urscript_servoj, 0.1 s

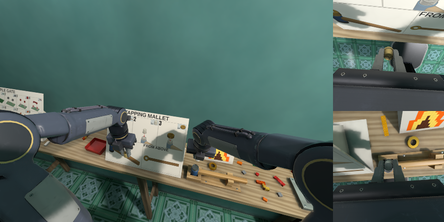R joints -42 33 -14 101 -24 46 45, 466 -24 128, 26 -1 -97, 0 -100 1, 19. L joints -4 10 -13 108 -20 61 2, 391 301 140, 0 -1 -100, 0 -100 1, 19. Torso joints 452. Base. Camera 57 23 680, 78 20 -60, 25 -97 0
servoj([-0.7384, 0.5761, -0.2441, 1.7624, -0.4267, 0.8055, 0.7799]) # right
rq_move(212) # right
servoj([-0.0772, 0.1741, -0.2216, 1.8903, -0.3447, 1.0600, 0.0290]) # left
rq_move(212) # left
set_torso([0.452])
set_base([0.000, 0.000, 0.0000])

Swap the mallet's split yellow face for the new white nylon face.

servoj([-0.7450, 0.5855, -0.2406, 1.7558, -0.4246, 0.8049, 0.7887]) # right
rq_move(255) # right
servoj([0.0421, 0.1856, -0.2783, 1.8117, -0.3195, 1.0655, -0.1661]) # left
rq_move(254) # left
